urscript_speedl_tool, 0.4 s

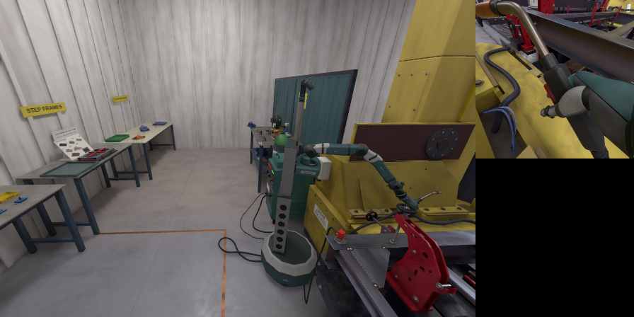R 1302 870 1165, 42 84 35, 45 14 -88, 8, tips 20 30 128, 29 68 124, 5 38 98. Base. Camera 1804, 0 37 93, 100 0 0

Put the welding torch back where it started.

speedl(in_tool([0.044, 0.044, -0.012, 0.00, 0.01, 0.02]), a=5)
rq_move(255)
set_thumb([0.000, 0.000, 0.000])
set_index([0.000, 0.000, 0.000])
set_middle([0.000, 0.000, 0.000])
set_base([0.000, 0.000, 0.000])
